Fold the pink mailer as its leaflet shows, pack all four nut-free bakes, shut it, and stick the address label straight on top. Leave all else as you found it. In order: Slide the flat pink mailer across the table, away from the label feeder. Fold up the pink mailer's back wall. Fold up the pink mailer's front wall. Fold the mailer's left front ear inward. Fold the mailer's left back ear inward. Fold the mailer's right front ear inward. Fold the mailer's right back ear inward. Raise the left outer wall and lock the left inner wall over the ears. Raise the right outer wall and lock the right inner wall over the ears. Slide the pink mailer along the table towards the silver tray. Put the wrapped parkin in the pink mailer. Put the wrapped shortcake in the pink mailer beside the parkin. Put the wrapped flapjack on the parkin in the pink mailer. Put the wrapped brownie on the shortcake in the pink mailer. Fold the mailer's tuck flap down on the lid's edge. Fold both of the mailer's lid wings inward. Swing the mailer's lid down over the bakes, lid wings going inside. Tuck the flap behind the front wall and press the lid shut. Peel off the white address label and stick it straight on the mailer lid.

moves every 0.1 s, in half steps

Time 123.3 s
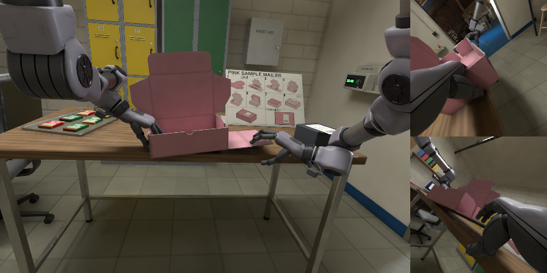C520 R553570418432557545453418532066t515507624i524587626m505588625r486588621l464587610e592501340 L459571416519598503402519489010t516449624i523426625m505424625r487428621l466423609e443507340

R499508537
R500502527l500501500
Rt500499500
hold
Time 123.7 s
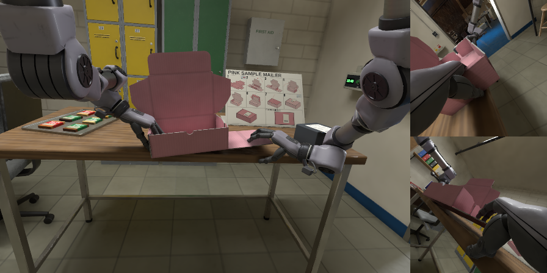C520 R552570423431557545453418531068t515506624i524588626m505588625r486588621l463589609e589501348 L459571416519598503402519489010t516449624i523426625m505424625r487428621l466423609e443507340

hold
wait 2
R504498501
R505498503
hold
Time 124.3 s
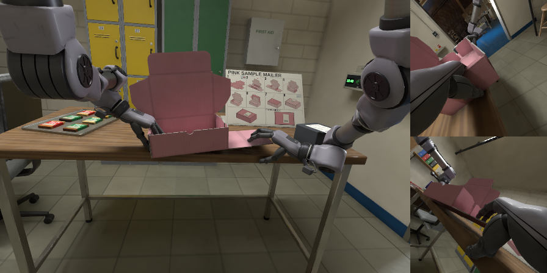C520 R552570423431557545452418532068t515505624i524588626m505588625r486588621l463588609e589501348 L459571416519598503402519489010t516449624i523426625m505424625r487428621l466423609e443507340

hold
hold
R504480499499498496500
R504458499500496492500
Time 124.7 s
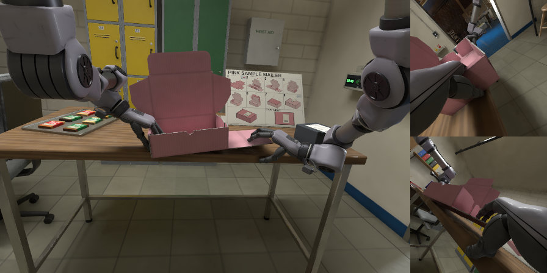C520 R552569424431558544452418532068t515505624i524588626m505588625r486588621l463588609e590501346 L459571416519598503402519489009t516449624i523426625m505424625r487428621l466423609e443507340

R500440498499496488500
R489434496498498484500
R478428495498500482500
R470428493499500480500
